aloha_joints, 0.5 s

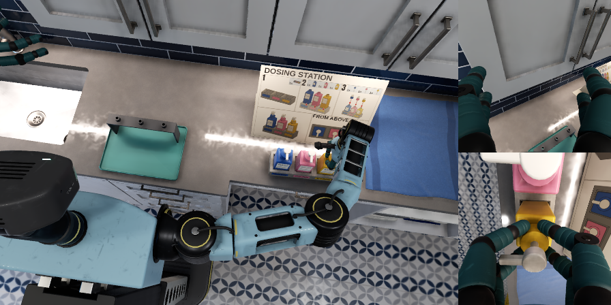R joints 82 80 -105 64 -81 69 159, 410 -614 149, 0 0 -100, 100 6 0, 7, tips 19 -13 130, 19 11 130, -19 14 130, -19 -14 130. L joints 39 57 11 137 -103 76 -68, 453 215 601, 84 -49 -24, -50 -86 0, 112, tips 19 66 131, 19 -66 131, -19 -66 131, -19 66 131. Torso joints 919. Base. Camera 28 -307 1201, 32 4 -95, 13 -99 0
[0.677, 0.991, 0.200, 2.389, -1.804, 1.330, -1.185, 1.00, 0.019, 0.066, 0.131, 0.019, -0.066, 0.131, -0.019, -0.066, 0.131, -0.019, 0.066, 0.131, 1.433, 1.392, -1.837, 1.111, -1.407, 1.196, 2.769, 0.07, 0.019, -0.013, 0.130, 0.019, 0.011, 0.130, -0.019, 0.014, 0.130, -0.019, -0.014, 0.130, 0.919, 0.000, 0.000, 0.000]

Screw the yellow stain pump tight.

[0.679, 0.991, 0.197, 2.389, -1.805, 1.330, -1.184, 1.00, 0.019, 0.066, 0.131, 0.019, -0.066, 0.131, -0.019, -0.066, 0.131, -0.019, 0.066, 0.131, 1.433, 1.388, -1.837, 1.106, -1.406, 1.198, 2.784, 0.14, 0.019, -0.018, 0.130, 0.019, 0.016, 0.130, -0.019, 0.018, 0.131, -0.019, -0.018, 0.130, 0.919, 0.000, 0.000, -0.001]
